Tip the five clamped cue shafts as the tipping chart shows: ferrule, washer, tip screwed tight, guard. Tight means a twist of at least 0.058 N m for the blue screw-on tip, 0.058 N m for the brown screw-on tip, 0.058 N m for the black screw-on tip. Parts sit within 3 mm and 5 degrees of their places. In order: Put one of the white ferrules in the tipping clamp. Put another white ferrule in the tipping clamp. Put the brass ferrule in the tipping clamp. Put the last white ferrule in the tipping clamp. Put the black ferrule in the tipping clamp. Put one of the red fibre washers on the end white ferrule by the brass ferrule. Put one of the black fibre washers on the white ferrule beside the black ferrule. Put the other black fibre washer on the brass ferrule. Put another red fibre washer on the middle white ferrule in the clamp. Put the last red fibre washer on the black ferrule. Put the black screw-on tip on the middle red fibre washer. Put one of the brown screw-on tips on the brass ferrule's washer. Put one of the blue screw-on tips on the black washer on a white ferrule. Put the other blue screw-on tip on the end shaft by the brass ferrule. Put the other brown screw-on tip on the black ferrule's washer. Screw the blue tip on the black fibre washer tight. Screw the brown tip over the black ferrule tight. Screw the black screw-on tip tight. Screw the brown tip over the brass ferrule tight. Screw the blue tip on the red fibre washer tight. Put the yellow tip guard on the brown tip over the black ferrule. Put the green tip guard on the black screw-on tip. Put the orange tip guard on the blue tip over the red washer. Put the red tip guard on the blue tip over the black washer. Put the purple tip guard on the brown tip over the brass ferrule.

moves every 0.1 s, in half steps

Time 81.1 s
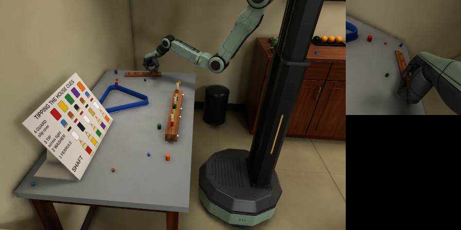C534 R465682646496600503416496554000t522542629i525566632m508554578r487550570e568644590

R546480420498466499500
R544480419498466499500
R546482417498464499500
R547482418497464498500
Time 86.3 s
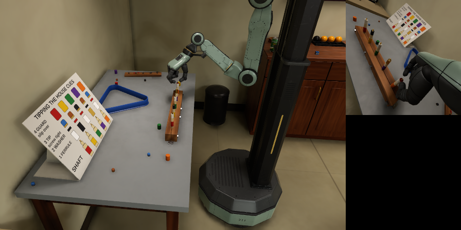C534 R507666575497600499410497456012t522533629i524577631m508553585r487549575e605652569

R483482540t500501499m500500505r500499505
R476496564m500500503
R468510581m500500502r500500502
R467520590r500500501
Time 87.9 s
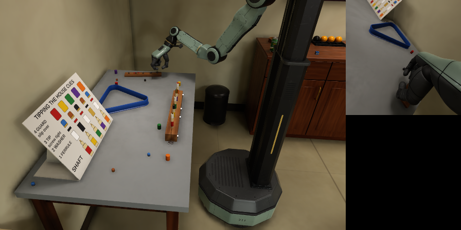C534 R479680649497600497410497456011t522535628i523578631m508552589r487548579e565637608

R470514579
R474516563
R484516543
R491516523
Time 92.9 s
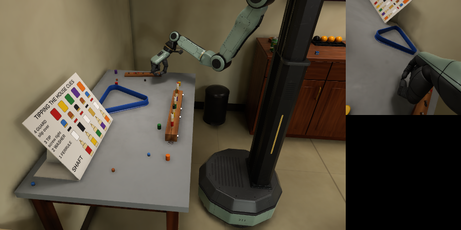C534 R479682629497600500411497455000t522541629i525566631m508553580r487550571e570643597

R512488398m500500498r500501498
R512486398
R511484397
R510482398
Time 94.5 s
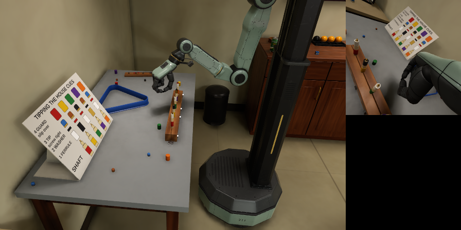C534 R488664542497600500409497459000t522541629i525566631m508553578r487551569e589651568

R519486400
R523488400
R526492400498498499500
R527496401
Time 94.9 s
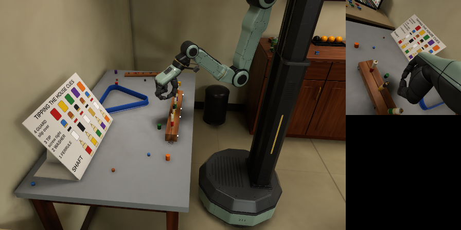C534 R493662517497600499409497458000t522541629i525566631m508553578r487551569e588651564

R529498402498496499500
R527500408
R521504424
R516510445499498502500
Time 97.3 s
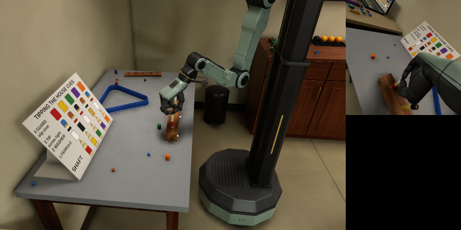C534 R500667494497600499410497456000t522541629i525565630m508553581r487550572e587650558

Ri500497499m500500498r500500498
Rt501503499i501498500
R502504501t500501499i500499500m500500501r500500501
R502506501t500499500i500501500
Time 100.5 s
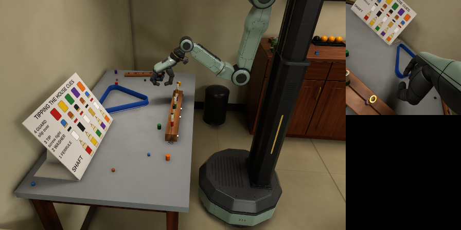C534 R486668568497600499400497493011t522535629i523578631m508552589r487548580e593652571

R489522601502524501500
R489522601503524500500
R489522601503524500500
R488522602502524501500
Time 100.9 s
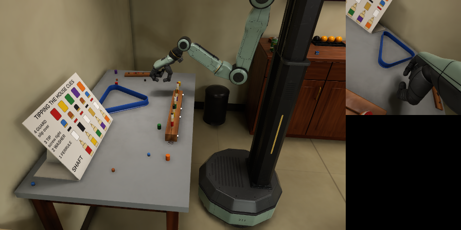C534 R483673590497600500401497511011t522535629i523578631m508552589r487548580e592651573

R486520601502522501500
R483518601503522500500
R480516602503522500500
R477514600502522501500
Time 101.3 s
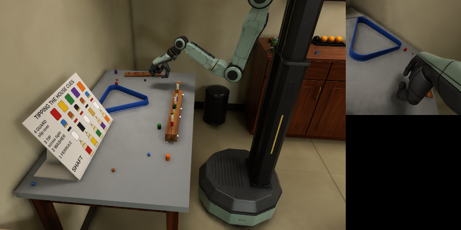C534 R480676610497600500403497526011t522535629i523578631m508552589r487548580e586650577

R474512600502522501500
R473510602504520501500
R471510600503518500500
R467508600502518501500
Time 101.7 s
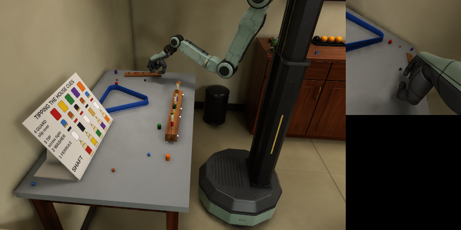C534 R474679635497600501409497542011t522535629i523578631m508552589r487548580e577647585

R463506599502518501500
R464508597503516500500
R463512595504514501500
R468516581503512502500
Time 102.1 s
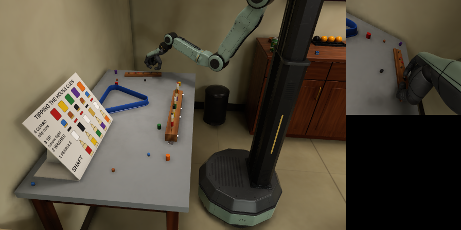C534 R467682657498600501415497552011t522535629i523578631m508552589r487548580e566641596

R475520561502508501500
R483520537502504501500
R490518520
R495514506
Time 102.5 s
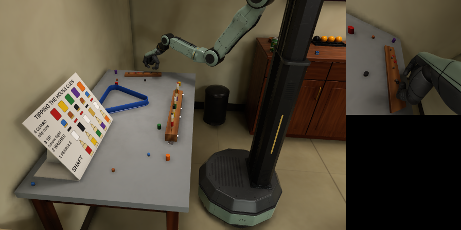C534 R463686667497600501417497556011t522535629i523578631m508552589r487548580e561637602

R496508502
R498504499
hold
hold
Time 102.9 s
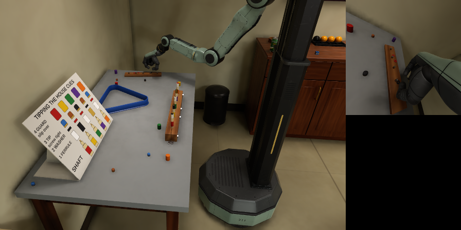C534 R463688667497600502417497555011t522535629i523578631m508552589r487548580e561637602

hold
R500510497
R498522496
R498524496
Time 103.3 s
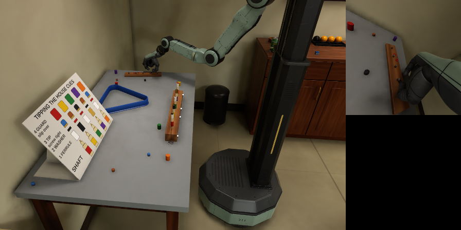C534 R463691667497600502417497555011t522535629i523578631m508552589r487548580e561637602

R500522497
R500518500
R500514500
R500508500
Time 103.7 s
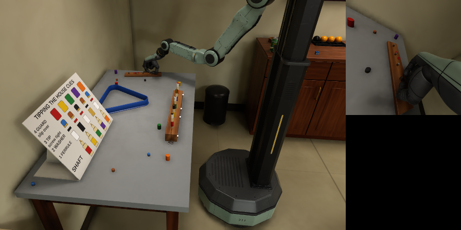C534 R462694667497600502417496555011t522535629i523578631m508552589r487548580e561638601

hold
R500504500
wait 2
Rt500501500i500498500
Rt500505500i500495500
R501502498
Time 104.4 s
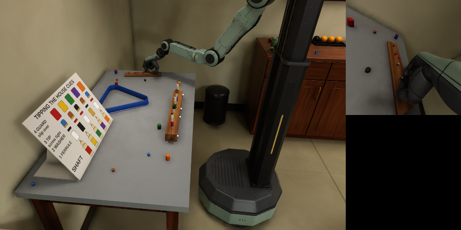C534 R462694667497600502417496556007t522537629i524575631m508552589r487548580e561637601

Ri500495500
Ri500495500
Ri500495500
Rt500501500i500495500
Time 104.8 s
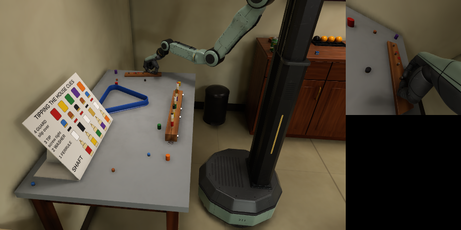C534 R462694667497600502417496556002t522540629i524570631m508552589r487548580e561638601

Rt500503500i500495500
Rt500504500i500495500
Rt500504500i500495500
R502502501t500501499i500499499
Rt501503498i501497498m500500498r500500498
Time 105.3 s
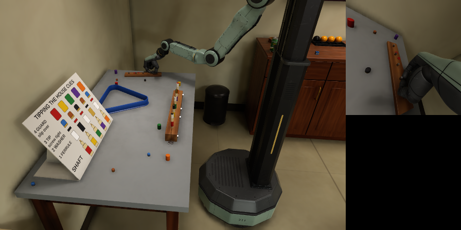C534 R462694667497600502417496555000t522541629i524567631m508552589r487548580e561638601

Rm500500496r500500496
Rt501504498i501495498
Rm500500496r500500496
Rm500500496r500500497
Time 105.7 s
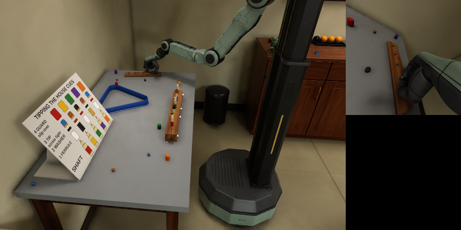C534 R463694667497600502417496555000t522541629i525567631m508553585r487548575e561638601

Rm500500496r500500497
R500498500m500500496r500501497
R501492498
R501486496m500501497r500501498
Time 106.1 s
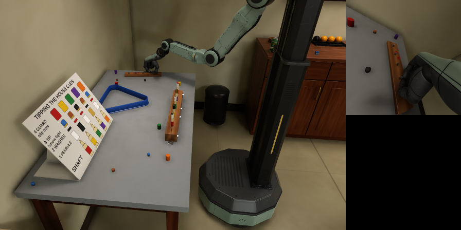C534 R463693667497600502417497556000t522541629i525566631m508553580r487549571e561638601

R501482491
R504480488r500501498
R509480477i500497498
R513478465m500500501r500501500
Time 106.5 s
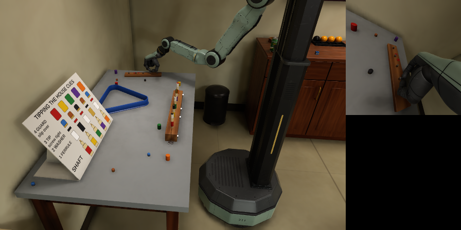C534 R464689664497600502417496555000t522541629i525566631m508554578r487550569e563639599

R520480448
R527484433i501496498
R533488420
R535490411m500500499r500500499
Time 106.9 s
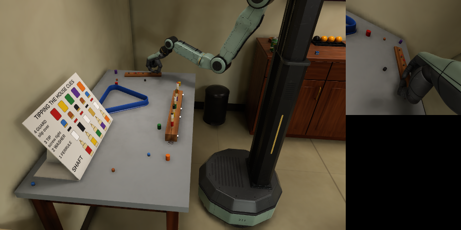C534 R470685650497600502417496556000t522541629i525567631m508554579r487551570e571645590

R535486407
R535482407498502499500
R534478409
R533474410500502497500
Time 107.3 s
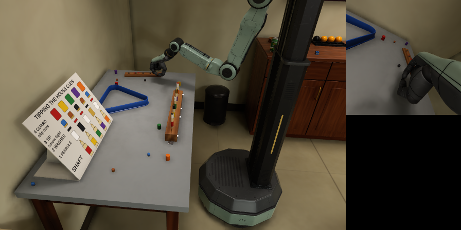C534 R478681629496600503418496556000t522541629i525567631m508554578r487551569e582649580

R532468412
R532466412498502499500
R532464412
R531464414
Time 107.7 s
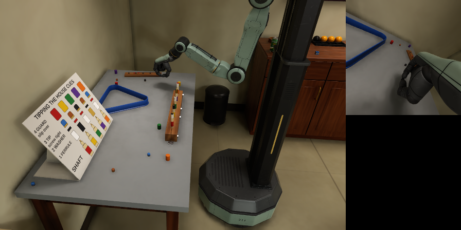C534 R485674610497600503419495558000t522541629i525567631m508554578r487551569e591651573

R532464412498500499500
R530466411
R533470410
R533474410
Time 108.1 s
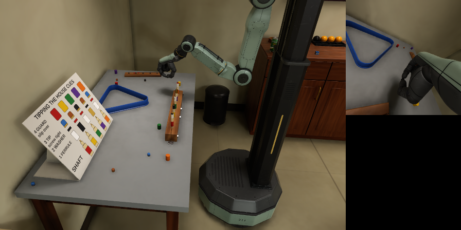C534 R492666591496600503419495558000t522541629i525567631m508554578r487551569e597652570

R534478409
R533480408
R535486407497498498500
R536494410497496498500
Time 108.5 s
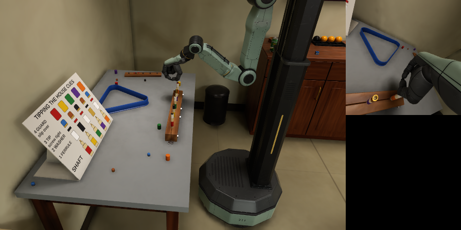C534 R500662571496600503419495558000t522541629i525567631m508554578r487551569e601652570

R532500419500496497500
R525504434500496497500
R516510455
R510514473
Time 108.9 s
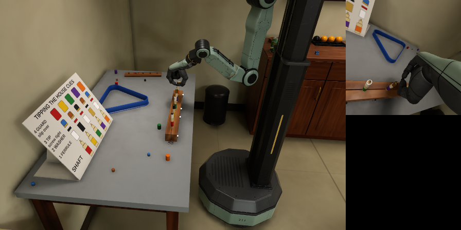C534 R506662556497600503417496556000t522541629i525567631m508554578r487551569e603652570

R505514486
R502508494
hold
R500502500
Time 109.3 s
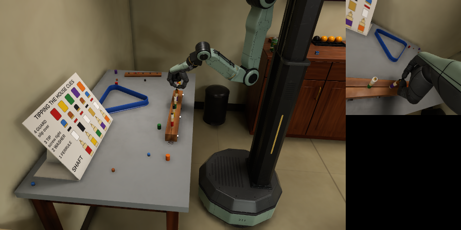C534 R507664554497600503417496556000t522541629i525567631m508554578r487551569e603652570

hold
hold
hold
R496500499
hold
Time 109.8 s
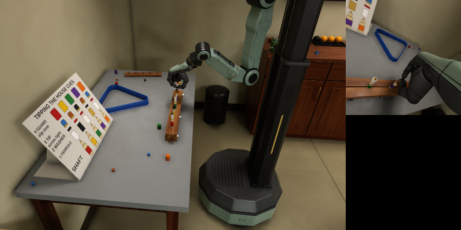C534 R507665555497600502417497556000t522541629i525567631m508554578r487551569e603652570

R496502499
hold
R500504500
R502506501
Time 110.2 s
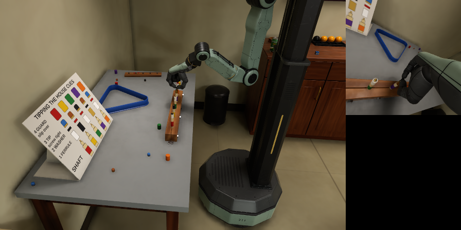C534 R506665554498600502417497556000t522541629i525567631m508554578r487551569e603652570

R500508500
R500508500
R500508500
R500506500
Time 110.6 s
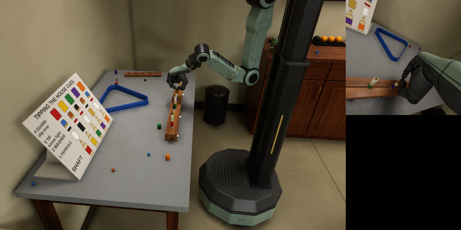C534 R506667555498600503417497556000t522541629i525567631m508554578r487551569e604652570

R500504500
hold
hold
hold
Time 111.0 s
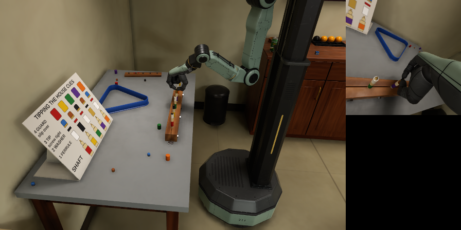C534 R506668555498600503417497556000t522541629i525567631m508554578r487551569e604652571

Rt500502499i500498499
R500502500t500500499i500499500
Rt500499500i500501500
Rt500499500
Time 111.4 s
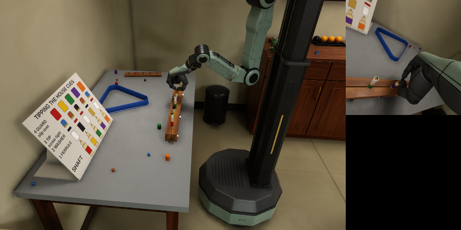C534 R506668555498600502417497556001t522541628i525567631m508554578r487551569e604652571

Rt500498500i500502500
Ri500502500
Rt500494500i499505500m500500501r500500501
R500498500t500493502i499509500m500499506r500498505
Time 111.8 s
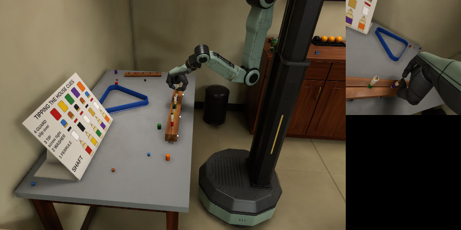C534 R506668555498600502417497556006t522536628i524571631m508553578r487551570e605652571

R495486506t500496500m500500507r500498507
R491476516m499500507r500499507
R479476536500498500500t500501499m499500506r500499505
R463484557t500501500r500500503
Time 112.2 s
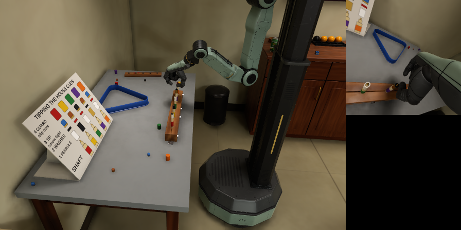C534 R503663560498600502416497555011t522534629i524577631m508553588r487548578e602652570

R453494575r500500502
R449502584500498500500m500500501
R446508587500500503500
R446512587
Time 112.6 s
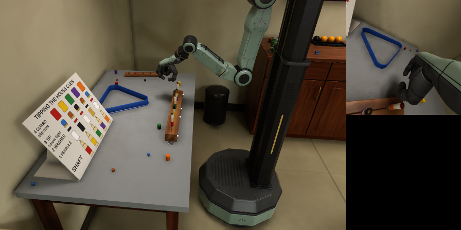C534 R491664578498600501416497555011t522535629i524577631m508553589r487549579e595652569

R449516587502504501500
R449518587502504501500
R448520586502506501500
R449520587502508501500
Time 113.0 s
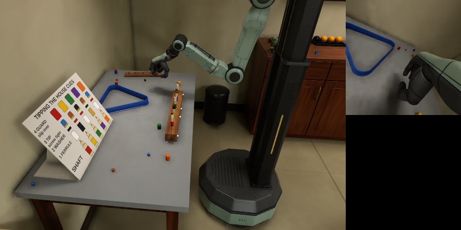C534 R480668598498600501418498557011t522535629i524577631m508553589r487549579e586651572

R450522585503508502500
R450522585503508502500
R450524585500510503500
R450524585500510503500
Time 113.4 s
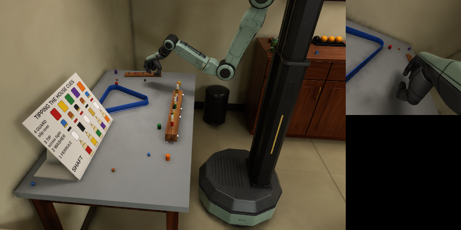C534 R469673616498600501422497563011t522535629i524577631m508553589r487549579e575648577

R452522586502510501500
R452520586502510501500
R450520585503510502500
R450520585503512502500
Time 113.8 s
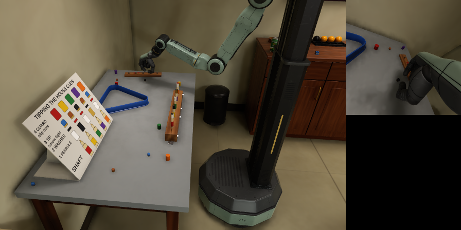C534 R458678636498600502427497568011t522535629i524577631m508553589r487549579e563643585

R452520586502512501500
R452518586502510501500
R453516585502510501500
R456516581502510504500
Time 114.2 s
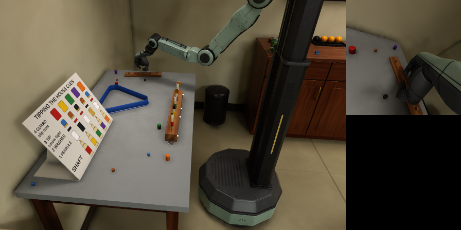C534 R447682655499600502433498574011t522535629i524577631m508553589r487549579e550634595

R460518572502508504500
R468520558502506501500
R476520540
R485518521
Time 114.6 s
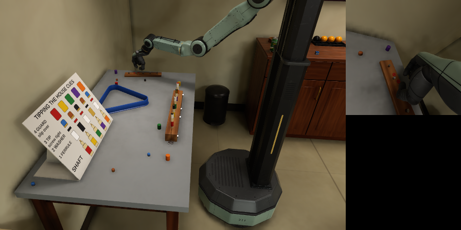C534 R441686666499600502435498576011t522535629i524577631m508553589r487549579e541624604

R493512510
R498508503
hold
hold
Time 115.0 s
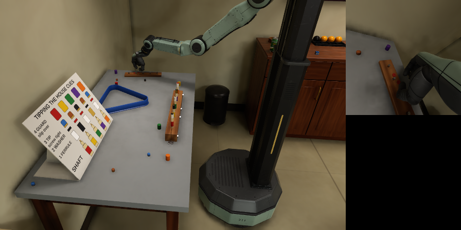C534 R441688667498600502435497576011t522535629i524577631m508553589r487549579e540622605

hold
hold
R500518497
R500534497
R498532499
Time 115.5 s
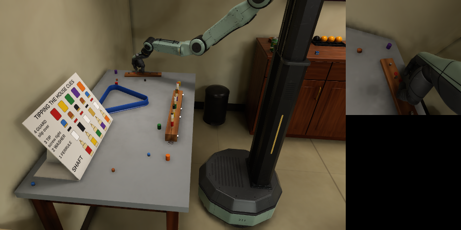C534 R441692667498600502435497576011t522535629i524577631m508553589r487549579e539622605

R500518500
R500508500
R500504500
Ri499500500
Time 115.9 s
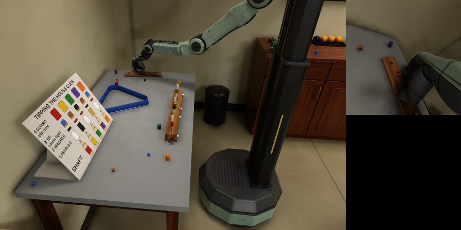C534 R440694667498600503435497576011t522535629i524577631m508553589r487549579e539621605

hold
hold
Rt500503500i500496500
Rt501505500i501495500
Ri501495500
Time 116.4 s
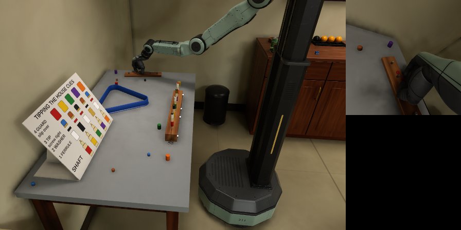C534 R440694667498600503435496576008t522537629i524575631m508553589r487549579e539621605

R501502498t500503500i501495500
Ri500495500
Rt500501500i500495500
Rt500502500i500495500
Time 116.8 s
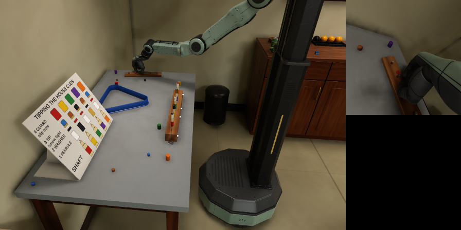C534 R440694667498600503435496576002t522540629i524570631m508553589r487549579e539622605

R500500500t500504500i501495500
Rt500504500i501495500
R500502500t500501500i500498500
Rt500502498i500498498
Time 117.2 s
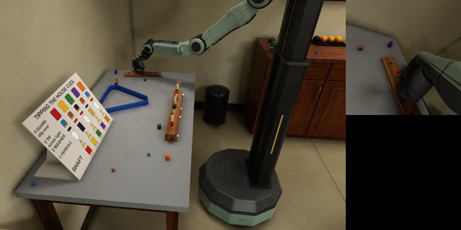C534 R440694667498600503435496576000t522541630i525567632m508553589r487549579e539621605

R500502500t500504497i500496497m500500496r500500496
hold
Rm500500496
Rm500500496r500500497
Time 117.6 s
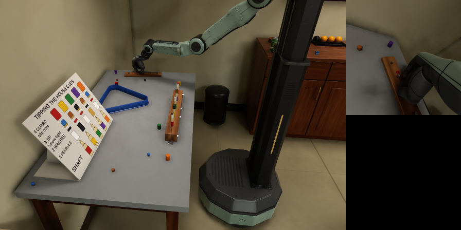C534 R440694667498600503435497576000t522541629i525567631m508553585r487549576e539621605

Rr500500497
Rm500500496r500500497
R501496498m500500496r500501497
R502488497
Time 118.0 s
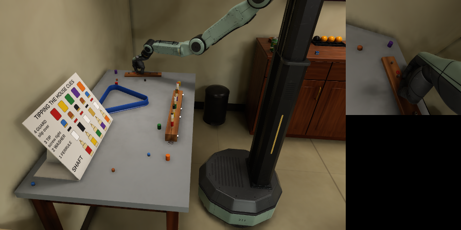C534 R440694667498600503435497576000t522541629i525567631m508553580r487549572e539622605

R502482494
R505482489m500501499r500501498
R510482483500498500500
R512480474
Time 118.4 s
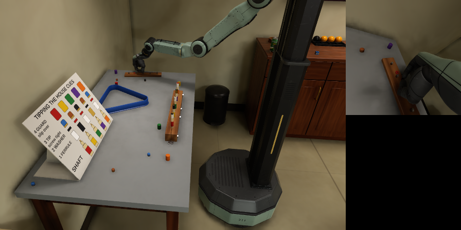C534 R441690665498600503435496576000t522541629i525567631m508553578r487550570e542625603

R518480459500496500500
R527480443500492500500
R535484429500488500500
R541486416500488500500
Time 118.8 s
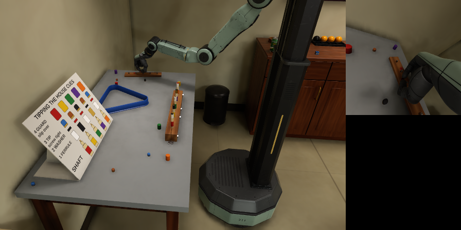C534 R447685653497600503431495572000t522541629i525567631m508554578r487551569e551634595

R543488410498490499500
R544488409498490499500
R544486409498490499500
R543484407500490497500
